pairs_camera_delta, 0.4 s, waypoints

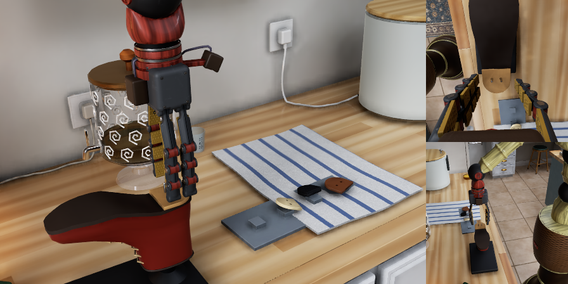R -65 50 795, 4 90 44, -48 -36 80, 66. Camera 589, -5 -90 -43

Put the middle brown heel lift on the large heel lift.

position x=+35 y=-73 z=-2 rotation rx=+0.0 ry=-2.0 rz=-1.0
